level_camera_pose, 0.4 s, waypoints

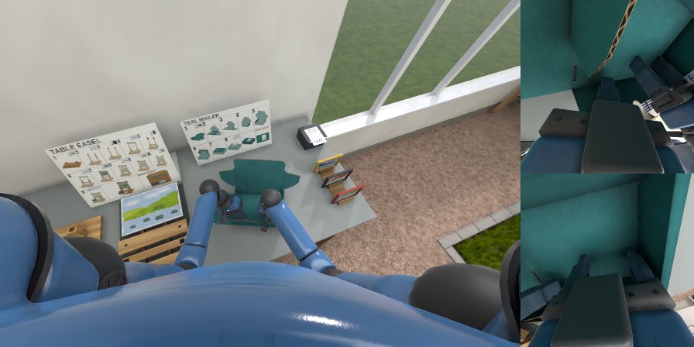R 39 871 298, 1 99 10, 100 0 -7, 70. L -73 855 275, 53 82 -23, 85 -53 8, 0. Base. Camera 887, 0 86 51, 100 0 0
R510718324501599510600500493070 L482714319553582477585447508000 B500500500

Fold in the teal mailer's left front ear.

R510720324500599510600501493070 L474714326545587483589454502040
